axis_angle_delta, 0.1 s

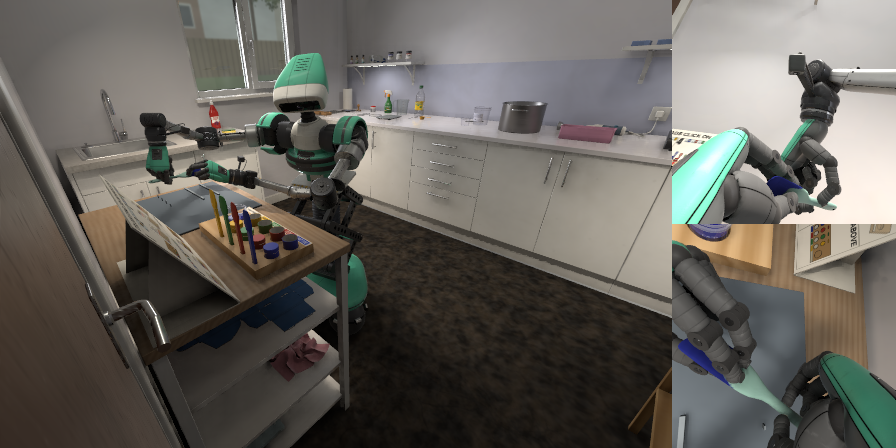R 565 -332 982, -34 -34 -88, 71 52 -48, 3, tips 18 34 106, 18 57 108, 7 45 63, -10 42 56, -22 42 51. L 524 -263 1009, 54 -82 -18, -58 -21 -79, 0, tips 15 -38 124, 23 -52 125, 6 -53 125, -10 -42 56, -22 -42 51. Base. Camera 1234 761 1347, -78 -43 -46, -47 88 -3

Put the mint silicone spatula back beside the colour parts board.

right position: 0.0 0.0 0.0; gripper: 0.5; thumb: 0.0 -0.3 0.0; index: 0.0 0.2 -0.1; middle: 0.0 -0.1 0.1; ring: 0.0 0.0 0.0; little: 0.1 -0.1 0.1
left position: 0.0 0.0 0.0; thumb: 0.2 -1.8 -0.7; index: -0.2 1.0 -0.4; middle: -0.1 0.8 -0.4; ring: 0.0 0.1 0.0; little: 0.0 0.0 0.0
base: 0.0 0.0 0.0
